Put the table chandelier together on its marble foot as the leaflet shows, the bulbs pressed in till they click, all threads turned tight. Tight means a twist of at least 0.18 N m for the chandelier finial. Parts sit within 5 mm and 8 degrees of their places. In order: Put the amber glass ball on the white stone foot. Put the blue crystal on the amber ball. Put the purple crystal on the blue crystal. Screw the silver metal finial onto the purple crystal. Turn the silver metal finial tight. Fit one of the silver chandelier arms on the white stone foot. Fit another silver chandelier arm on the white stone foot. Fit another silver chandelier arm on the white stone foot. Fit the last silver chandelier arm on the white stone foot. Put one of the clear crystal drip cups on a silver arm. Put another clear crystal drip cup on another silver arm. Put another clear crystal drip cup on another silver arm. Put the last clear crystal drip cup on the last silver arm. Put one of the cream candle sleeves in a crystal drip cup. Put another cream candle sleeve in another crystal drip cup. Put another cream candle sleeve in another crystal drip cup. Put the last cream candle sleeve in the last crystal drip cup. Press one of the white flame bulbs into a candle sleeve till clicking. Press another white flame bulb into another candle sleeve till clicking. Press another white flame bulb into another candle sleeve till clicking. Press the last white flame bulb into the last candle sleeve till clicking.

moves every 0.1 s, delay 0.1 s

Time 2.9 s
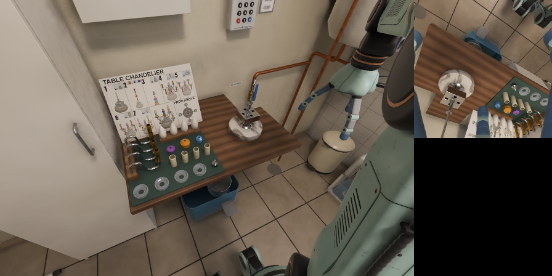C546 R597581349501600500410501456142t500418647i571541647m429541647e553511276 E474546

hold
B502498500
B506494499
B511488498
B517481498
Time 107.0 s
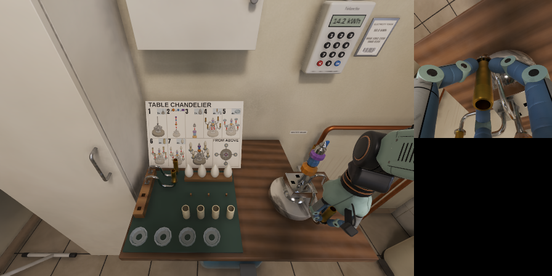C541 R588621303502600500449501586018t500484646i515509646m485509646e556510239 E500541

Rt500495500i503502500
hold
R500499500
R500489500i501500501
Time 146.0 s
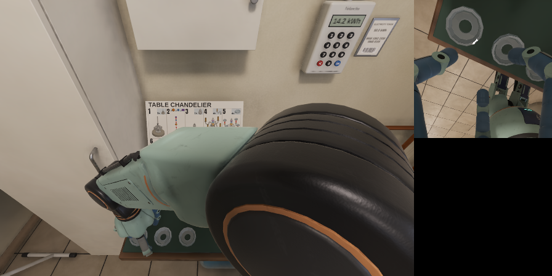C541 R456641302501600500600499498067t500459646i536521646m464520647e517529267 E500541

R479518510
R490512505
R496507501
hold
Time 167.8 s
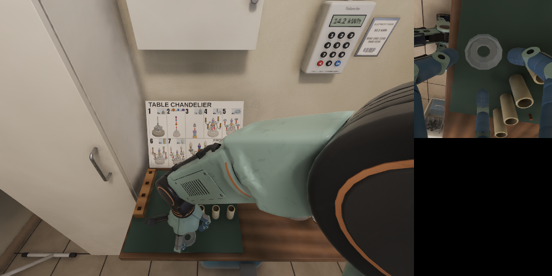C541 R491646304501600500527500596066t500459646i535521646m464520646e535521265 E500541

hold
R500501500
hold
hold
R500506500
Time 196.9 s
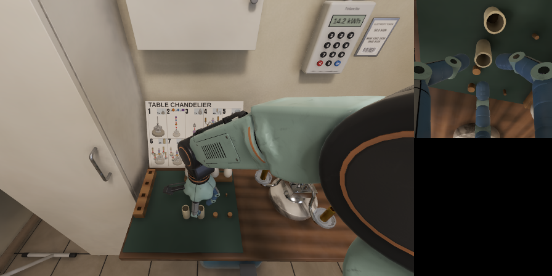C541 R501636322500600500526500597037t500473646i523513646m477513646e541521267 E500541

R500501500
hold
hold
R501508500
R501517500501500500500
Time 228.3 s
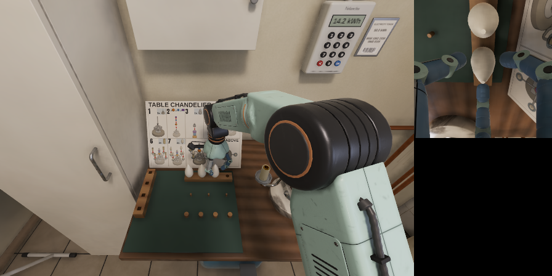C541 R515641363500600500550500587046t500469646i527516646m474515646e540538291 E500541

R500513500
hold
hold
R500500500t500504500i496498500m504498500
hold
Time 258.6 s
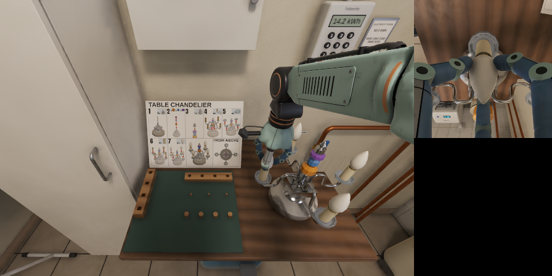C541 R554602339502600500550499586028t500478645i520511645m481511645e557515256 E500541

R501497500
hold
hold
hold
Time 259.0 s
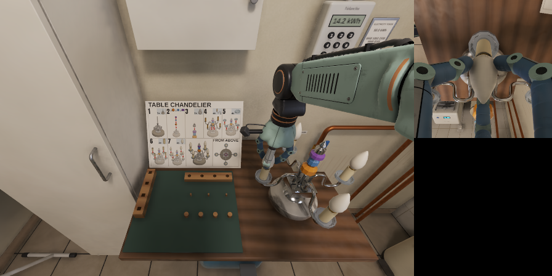C541 R554602339501600500550499586029t500478645i520511645m481511646e557515256 E500541

R500501500500500501500
R501503500t500513495i484490492m516490492
Rt500504499i494497498m506497498
Rt500499500i501501500m499501500
Rt500497500i502502500m497502500
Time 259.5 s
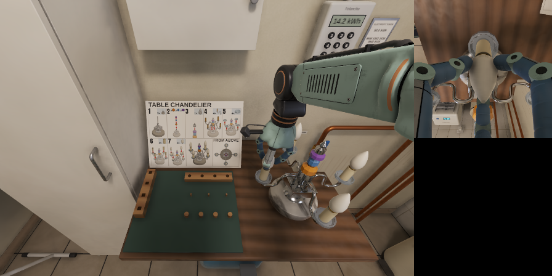C541 R554602339501600500550499586030t500477646i521511646m481511646e557515256 E500541

Rt500496499i503502499m496502500
R501501500i502502500
hold
Rt500499501m498501501
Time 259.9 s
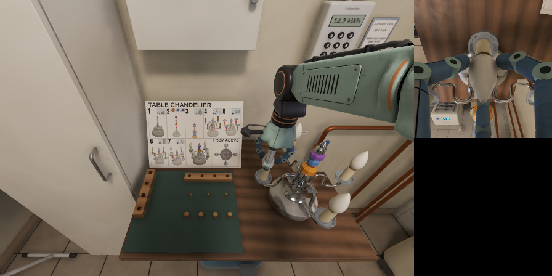C541 R554602339501600500550500586038t500473645i524513645m477513646e557515256 E500541

R500498500t500498501i501501501m498501501
R500489500i502501501m497501501
R500477500
R500465500i501501500
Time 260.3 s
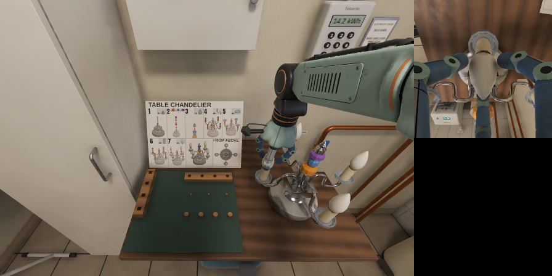C541 R554599339501600500550499586042t500471646i525514646m475514647e557514255 E500541

R497458500t500494500i505503500m495503500
R486459498t500482501i515509500m485509500
R473465496t500482500i515509500m485509500
R461473496t500487500i512507500
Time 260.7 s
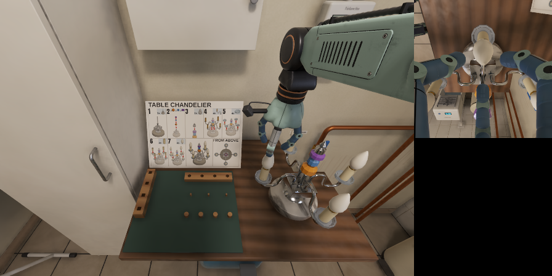C541 R550582338501600501551499586061t500461647i533519647m467519647e556513252 E500541

R455480495
R452486494
R452491494
R463499496
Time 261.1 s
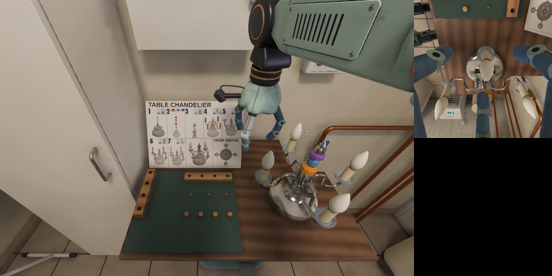C541 R531574336501600501551499586079t500452646i541524647m459524647e553514254 E500541

R475505497
R488506498
R496504499
R500502500
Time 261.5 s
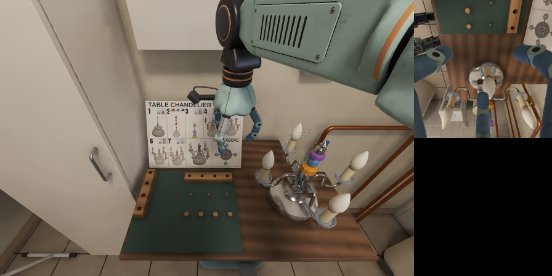C541 R521575335501600500551499586079t500452646i541524647m459524647e552514255 E500541

hold
hold
hold
hold
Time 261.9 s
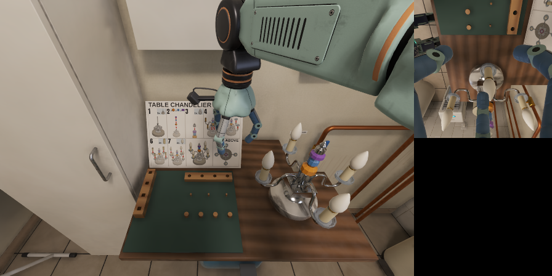C541 R521575335501600500551499586079t500452646i541524647m459524647e552514255 E500541

hold
hold
hold
hold
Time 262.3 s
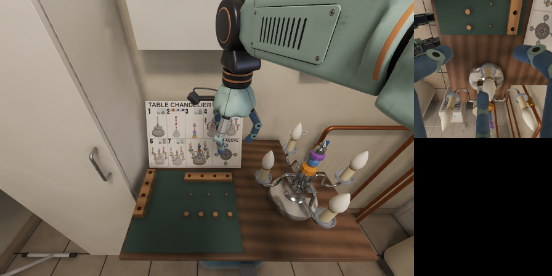C541 R521575335501600500551499586079t500452646i541524647m459524647e552514255 E500541

hold
hold
hold
hold
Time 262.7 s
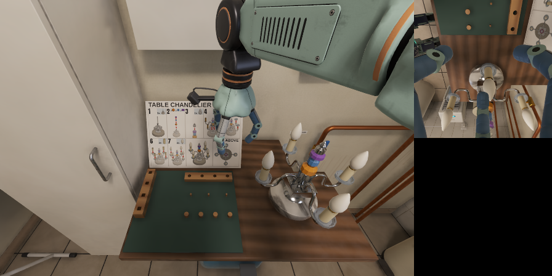C541 R521575335501600500551499586079t500452646i541524647m459524647e552514255 E500541

done
